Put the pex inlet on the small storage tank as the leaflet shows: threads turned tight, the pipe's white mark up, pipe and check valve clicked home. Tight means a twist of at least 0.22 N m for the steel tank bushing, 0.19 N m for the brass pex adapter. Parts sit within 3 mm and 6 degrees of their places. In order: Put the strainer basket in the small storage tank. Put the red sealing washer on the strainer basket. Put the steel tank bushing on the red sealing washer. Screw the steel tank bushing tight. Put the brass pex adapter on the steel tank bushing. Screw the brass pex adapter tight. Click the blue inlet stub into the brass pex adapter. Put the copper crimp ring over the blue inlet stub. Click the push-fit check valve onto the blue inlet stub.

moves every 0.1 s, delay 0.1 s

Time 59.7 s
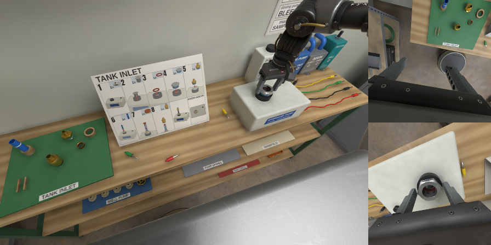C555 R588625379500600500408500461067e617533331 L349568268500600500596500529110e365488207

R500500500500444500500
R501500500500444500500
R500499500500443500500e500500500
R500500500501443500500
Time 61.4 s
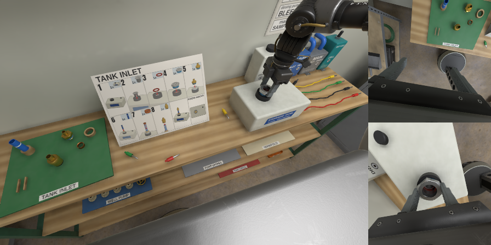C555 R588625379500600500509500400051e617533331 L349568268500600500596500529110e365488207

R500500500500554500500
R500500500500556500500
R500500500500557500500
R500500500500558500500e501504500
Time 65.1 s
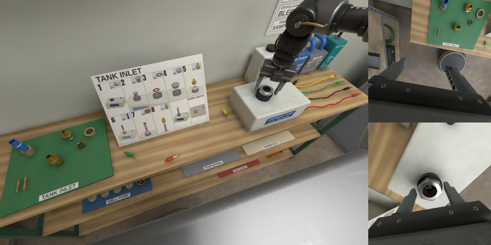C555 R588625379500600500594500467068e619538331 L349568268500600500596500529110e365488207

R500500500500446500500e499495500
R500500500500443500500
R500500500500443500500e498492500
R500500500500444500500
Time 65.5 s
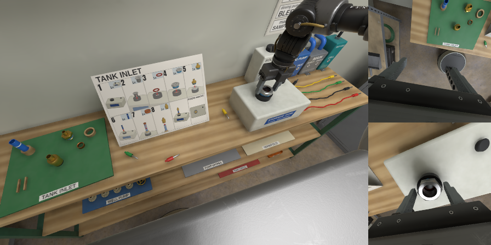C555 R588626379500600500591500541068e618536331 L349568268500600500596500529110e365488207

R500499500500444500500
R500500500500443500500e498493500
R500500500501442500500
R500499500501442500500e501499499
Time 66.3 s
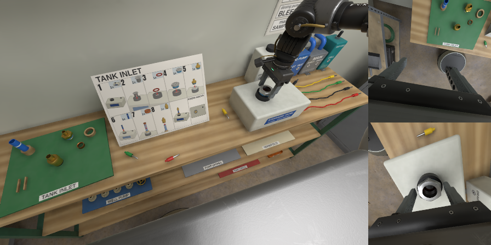C555 R588625379500600500456500590068e617533331 L349568268500600500596500529110e365488207

R500500500500443500500e501502500
R500499500500443500500
R500500499500443500500
R500500500501443500500
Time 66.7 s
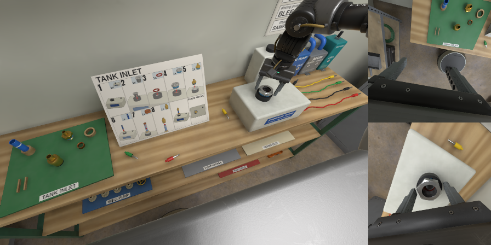C555 R588626379500600500405500531068e617533331 L349568268500600500596500529110e365488207

R500500500501443500500e502503499
R500499500500444500500
R500500500500443500500
R500500500500443500500e500500500
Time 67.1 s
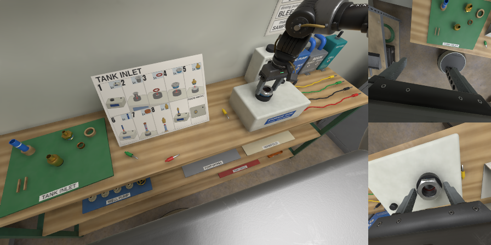C555 R588625379500600500412500453068e617533331 L349568268500600500596500529110e365488207

R500500500500443500500
R500500500500443500500
R500500500500443500500e500500500
R500500500500447500500
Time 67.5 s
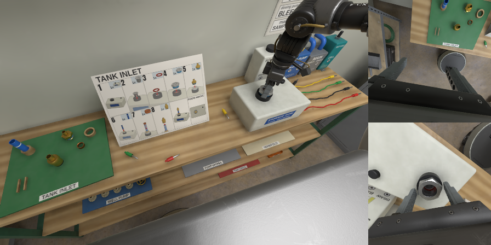C555 R588626379500600500473500404068e617533331 L349568268500600500596500529110e365488207

R501500500500465500500
R501500500500485500500
hold
R499499500500500500475
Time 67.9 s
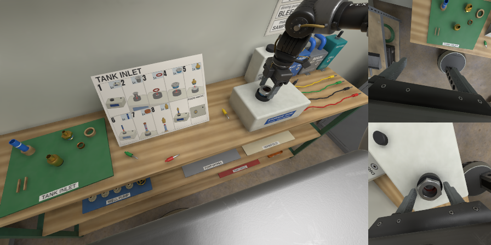C555 R588626379500600500514500401068e617533331 L349568268500600500596500529110e365488207

hold
hold
hold
hold
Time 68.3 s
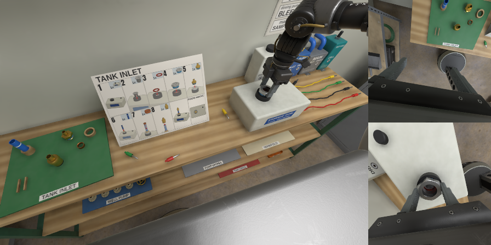C555 R588625379500600500514500401052e617533331 L349568268500600500596500529110e365488207

hold
R500500500500504500500
R500500500500523500500
R500500500500543500500
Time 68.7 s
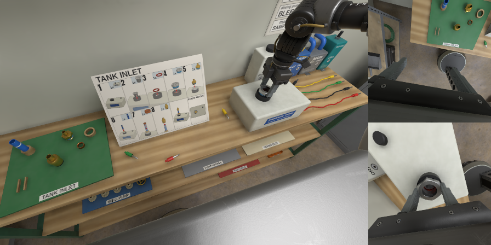C555 R588625379500600500502500400051e617533331 L349568268500600500596500529110e365488207

R500500500500555500500
R500500500500556500500
R500500500500557500500
R500500500500557500500
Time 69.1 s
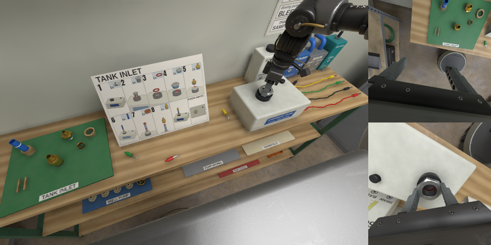C555 R588626379500600500431500428051e618536331 L349568268500600500596500529110e365488207

R500500499500557500500e502504499
R500500499500557500500
R500500499500557500500e500500500
R500500499500557500500e501498499
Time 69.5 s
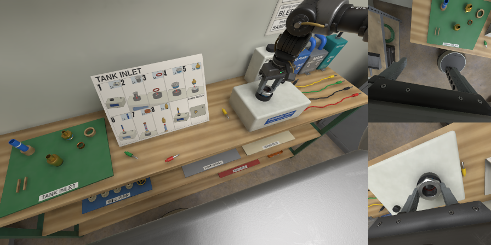C555 R588625379500600500400500499051e619538331 L349568268500600500596500529110e365488207

R500500499500558500500
R500500499500557500500
R499500499500557500500e500499500
R499500499500557500500
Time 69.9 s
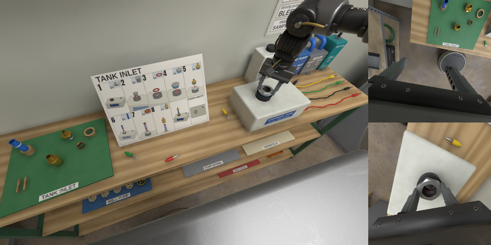C555 R588626379500600500430500572051e619538331 L349568268500600500596500529110e365488207

R499500499500557500500e500500500
R499500500500558500500e501499499
R499500500500557500500e499496500
R499500500500557500500
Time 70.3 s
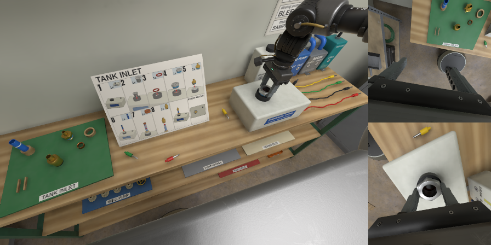C555 R588626379500600500504500600051e618538331 L349568268500600500596500529110e365488207

R499500500500557500500
R499500500500556500500e500499500
R499500500500556500500
R499500500500557500500e500500500
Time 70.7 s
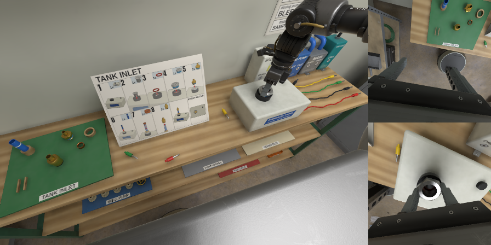C555 R588626379500600500567500574051e619538331 L349568268500600500596500529110e365488207

R499500500500558500500e501499499
R500500500500557500500e499496500
R500500500500557500500
R500500500500553500500
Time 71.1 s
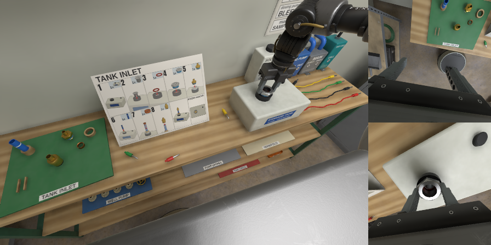C555 R588626379500600500600500502051e618537331 L349568268500600500596500529110e365488207

R500500500500535500500
hold
hold
hold
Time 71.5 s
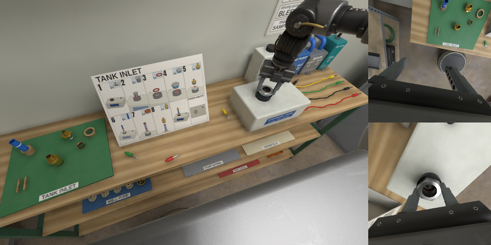C555 R588626379500600500593500462051e619539331 L349568268500600500596500529110e365488207

R500500500500500500516
hold
hold
hold
R500500500500489500500
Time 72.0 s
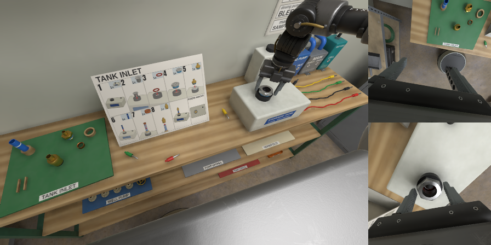C555 R588626379500600500593500462067e619539331 L349568268500600500596500529110e365488207

R500500500500468500500e499494500
R500499500500452500500
R499499500500447500500
R500500500500447500500
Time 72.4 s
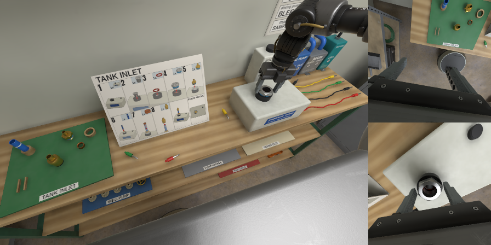C555 R588626379500600500598500518067e618537331 L349568268500600500596500529110e365488207

R500500500500446500500e498492500
R500500500500446500500
R500500500500446500500
R500500500500447500500
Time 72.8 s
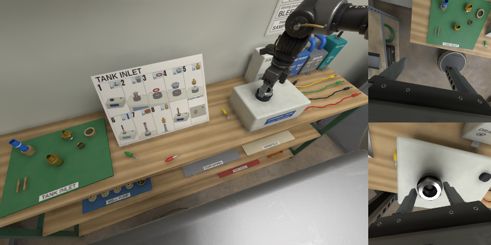C555 R588626379500600500566500575067e618535331 L349568268500600500596500529110e365488207

R501500500500447500500
R500499500500446500500
R500499500500446500500
R500500500500446500500
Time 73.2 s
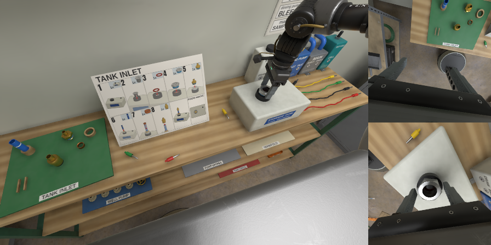C555 R588626379500600500496500600067e617534331 L349568268500600500596500529110e365488207

R500500500500447500500
R500500500500447500500e502503499
R500500500501446500500
R501500500500446500500
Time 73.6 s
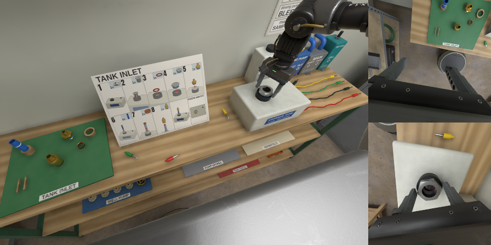C555 R588626379500600500422500563067e617533331 L350568268500600500596500529110e365488207

R500500500500446500500e500500500
R500500500500446500500
R500500499500446500500
R500499500500447500500e501502500
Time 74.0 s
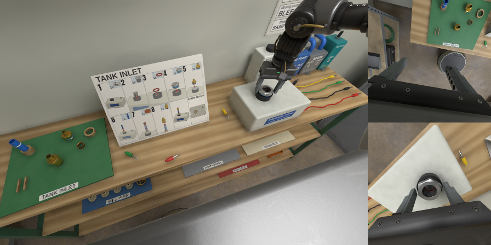C555 R588626379500600500400500501067e617533331 L349568268500600500596500529110e365488207

R500500500500447500500
R501500500500457500500
R500500500500478500500
hold
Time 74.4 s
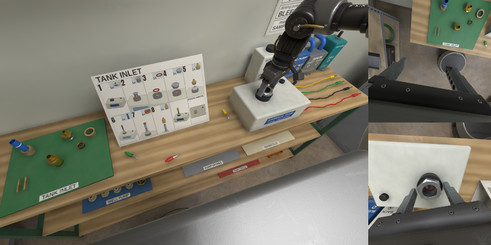C555 R588626379500600500421500439067e617533331 L349568268500600500596500529110e365488207

hold
R500500500500500500476
hold
hold
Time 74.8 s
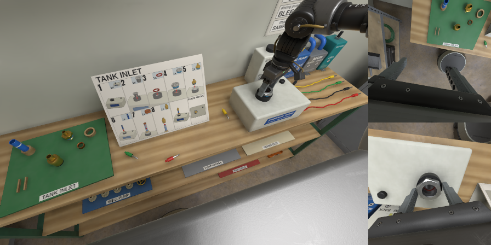C555 R588626379500600500421500439052e617533331 L349568268500600500596500529110e365488207

hold
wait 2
R500500500500511500500
R500501500500531500500
R500502500500547500500
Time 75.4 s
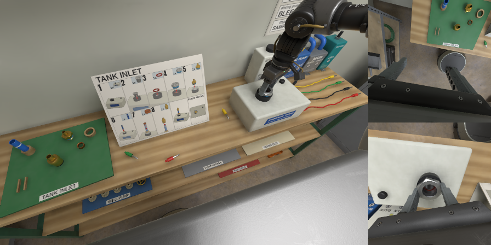C555 R588626379500600500415500448051e617534331 L349568268500600500596500529110e365488207

R500503500500553500500
R500504499500554500500e503507499
R500505499500554500500e501505500
R500505499500554500500e501506500
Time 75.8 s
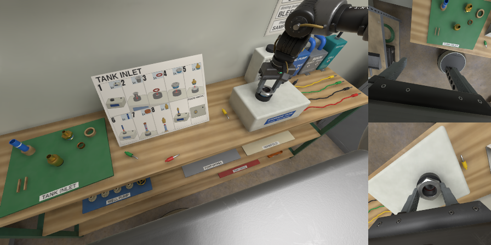C555 R588626380500600500402500518051e618537331 L349568268500600500596500529110e365488208

R500505499500553500500e503508499
R500505499500554500500e503508499
R500505500500555500500e503507499
R499505500500554500500e502502499
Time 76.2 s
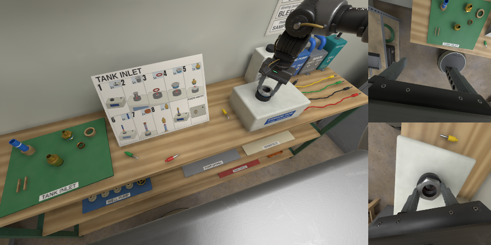C555 R588626380500600500441500581051e619539331 L349568268500600500596500529110e365488208

R499505500500554500500e500500500
R499505500500553500500e500501500
R499505500500553500500e502504499
R500505500500551500500e500500500
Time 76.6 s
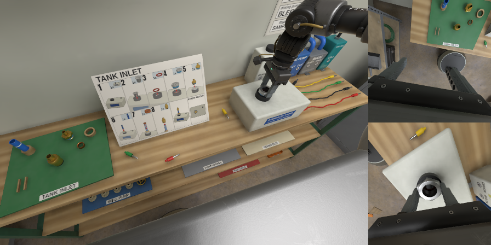C555 R588626380500600500513500599051e618539331 L349568268500600500596500529110e365488208

R500505500500547500500
R500505500500541500500
R500505500500534500500
R500505500500528500500
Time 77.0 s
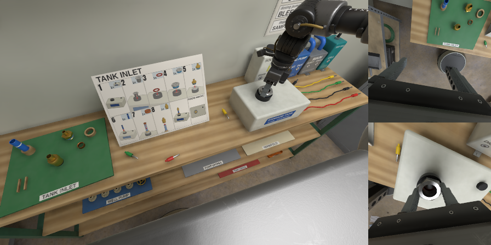C555 R588626380500600500569500572051e619539331 L350568268500600500596500529110e365488208

R499505500500524500490e500501500
R499505500500520500500e500500500
R499505500500516500500e498496501
R500505500500514500500e498496501
